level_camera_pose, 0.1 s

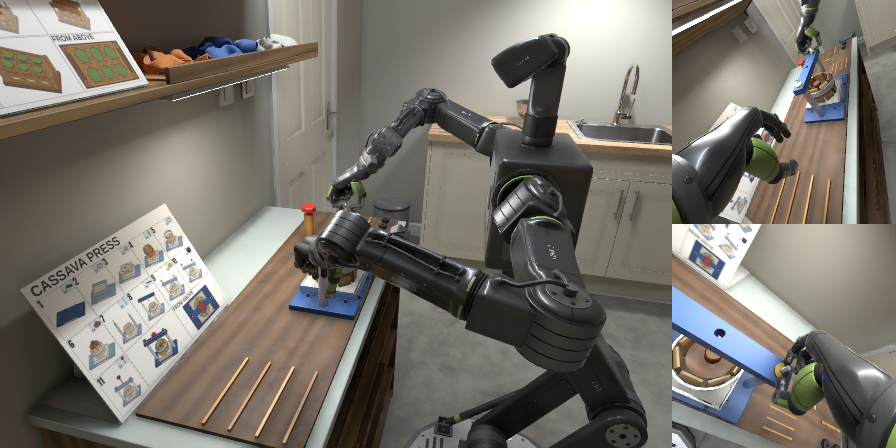R 31 502 1228, 1 100 -1, -96 2 28, 10, tips 17 28 107, 18 63 108, 6 44 68, -10 42 60, -21 40 54. L -20 461 777, -8 97 25, 33 26 -91, 35, tips 15 -22 124, 24 -72 125, 6 -72 125, -10 -40 66, -21 -39 60. Base. Camera 699, 0 40 91, 100 0 0
R508626557501600499404502528010t500500500i500500500m500500500r500500500l500500500 L495615444492597525533526409035t500500500i500500500m500500500r500500500l500500500 B500500500

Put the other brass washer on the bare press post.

R508624557501600499404502528017t500494500i500506500m500500499 L495615444492597525533526409036i500499500l501500499
